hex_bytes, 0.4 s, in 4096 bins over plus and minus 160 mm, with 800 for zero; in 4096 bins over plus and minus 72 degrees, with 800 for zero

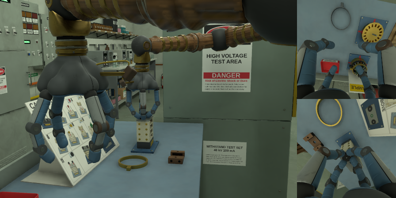R -27 283 1265, 1 100 0, -4 0 100, 19, tips 0 -20 177, 19 -6 177, 8 19 177, -19 7 176. L -145 195 599, 0 100 0, 68 0 -73, 99, tips 0 59 179, 60 0 179, 0 -59 179, -59 0 179. Camera 1274, 0 17 99, 100 2 0

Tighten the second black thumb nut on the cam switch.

8087FD7FE7FD800BFBFEC80081E7ED7EF84D7EB7B87E07E882A79C7D78008018008008008007DB800800800800800800800800800800800800
